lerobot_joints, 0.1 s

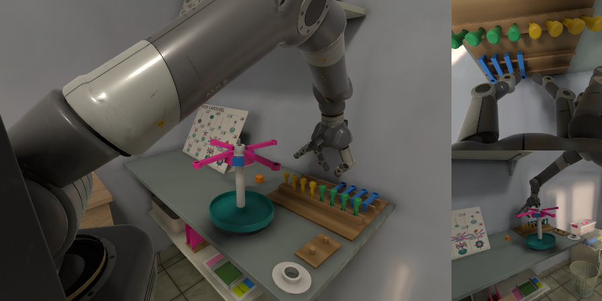R joints 76 53 35 73 -49 54 -75, 496 -614 122, 21 -22 -95, 90 43 9, 20, tips 0 -23 176, 30 125 157, 0 20 178, -30 122 159. Torso joints 696. Base. Camera -177 -198 444, 94 -9 -33, -11 -99 -4
{"j1.pos": 76.0, "j2.pos": 52.6, "j3.pos": 35.3, "j4.pos": 73.3, "j5.pos": -48.9, "j6.pos": 53.8, "j7.pos": -74.5, "grip.pos": 13, "thumb_x.pos": 0.0, "thumb_y.pos": -22.8, "thumb_z.pos": 175.8, "index_x.pos": 30.3, "index_y.pos": 124.7, "index_z.pos": 156.9, "middle_x.pos": 0.0, "middle_y.pos": 20.3, "middle_z.pos": 178.3, "ring_x.pos": -30.3, "ring_y.pos": 122.4, "ring_z.pos": 159.1, "t1.pos": 696.0, "forward.pos": 0.0, "left.pos": 0.0, "turn_left.pos": 0.0}

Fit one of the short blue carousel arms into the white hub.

{"j1.pos": 76.6, "j2.pos": 58.8, "j3.pos": 37.0, "j4.pos": 67.1, "j5.pos": -49.1, "j6.pos": 54.0, "j7.pos": -84.6, "grip.pos": 13, "thumb_x.pos": 0.0, "thumb_y.pos": -22.9, "thumb_z.pos": 175.7, "index_x.pos": 30.3, "index_y.pos": 124.6, "index_z.pos": 157.2, "middle_x.pos": 0.0, "middle_y.pos": 20.2, "middle_z.pos": 178.3, "ring_x.pos": -30.3, "ring_y.pos": 124.9, "ring_z.pos": 156.7, "t1.pos": 696.2, "forward.pos": -0.1, "left.pos": 0.0, "turn_left.pos": 0.0}
